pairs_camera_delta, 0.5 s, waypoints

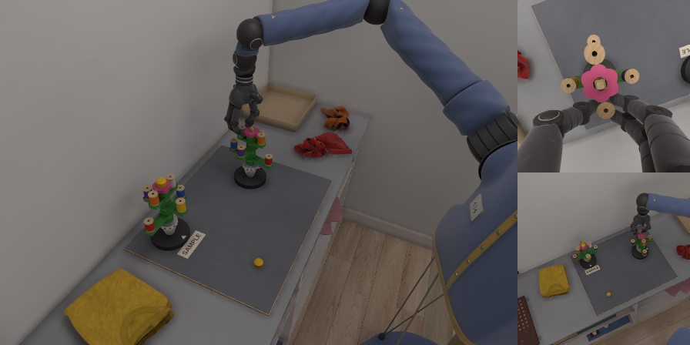R -59 -165 1354, -5 79 61, -74 38 -56, 17, tips 0 -20 176, 15 19 178, -15 19 178. Base. Camera 987, 4 -76 -65

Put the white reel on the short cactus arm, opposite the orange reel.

position x=+0 y=+0 z=+0 rotation rx=+0.0 ry=-0.1 rz=+0.1 grip=+15 thumb thumb_x=+0 thumb_y=-9 thumb_z=+0 index index_x=+0 index_y=+9 index_z=+0 middle middle_x=+0 middle_y=+8 middle_z=+0 | base forward=+0 left=+0 turn_left=+0.0
